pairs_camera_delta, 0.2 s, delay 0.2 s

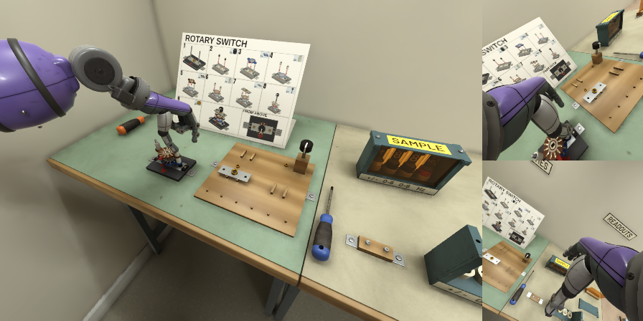R 190 -136 108, 0 74 67, 42 -61 67, 96, tips 15 -12 123, 21 106 124, 4 106 125, -13 107 122. L -140 -44 504, 12 80 58, -71 48 -52, 25, tips 15 -19 124, 15 -74 125, 6 -43 74, -10 -40 66. Base. Head 25 42. Camera 396, 0 -74 -67

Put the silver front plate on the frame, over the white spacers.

R: position x=+0 y=+0 z=+0 | L: position x=+100 y=+33 z=+1 rotation rx=+4.8 ry=-15.6 rz=-6.6 grip=+1 thumb thumb_x=+0 thumb_y=+0 thumb_z=+0 index index_x=+0 index_y=+0 index_z=+0 middle middle_x=+0 middle_y=+0 middle_z=+0 ring ring_x=+0 ring_y=+0 ring_z=+0 | base forward=+0 left=+0 turn_left=+0.0
